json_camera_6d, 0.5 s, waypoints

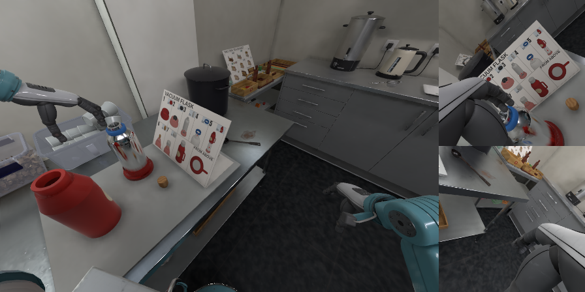R 348 192 456, 0 73 68, 25 -66 71, 96, tips 15 -12 123, 21 106 124, 4 106 125. L -387 -48 423, 0 72 69, -63 54 -56, 81, tips 15 2 124, 21 -94 125, 4 -94 125. Base. Head 14 43. Camera 574, 0 -73 -68
{"right": {"position": [0.348, 0.192, 0.456], "rotation": [-0.969, -0.170, 0.181, 0.248, -0.662, 0.708], "gripper": 0.096, "thumb": [0.015, -0.012, 0.123], "index": [0.021, 0.106, 0.124], "middle": [0.004, 0.106, 0.125]}, "left": {"position": [-0.387, -0.048, 0.423], "rotation": [0.774, 0.438, -0.457, -0.633, 0.537, -0.558], "gripper": 0.081, "thumb": [0.015, 0.002, 0.124], "index": [0.021, -0.094, 0.125], "middle": [0.004, -0.094, 0.125]}, "base": [0.000, 0.000, 0.000], "head": [0.251, 0.752]}

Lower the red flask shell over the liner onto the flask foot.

{"right": {"position": [0.347, 0.192, 0.456], "rotation": [-0.969, -0.169, 0.181, 0.248, -0.662, 0.707], "gripper": 0.096, "thumb": [0.015, -0.012, 0.123], "index": [0.021, 0.106, 0.124], "middle": [0.004, 0.106, 0.125]}, "left": {"position": [-0.417, 0.055, 0.339], "rotation": [0.910, 0.284, -0.301, -0.414, 0.623, -0.663], "gripper": 0.081, "thumb": [0.015, 0.002, 0.124], "index": [0.021, -0.095, 0.125], "middle": [0.004, -0.094, 0.125]}, "base": [0.000, 0.000, 0.000], "head": [0.251, 0.752]}
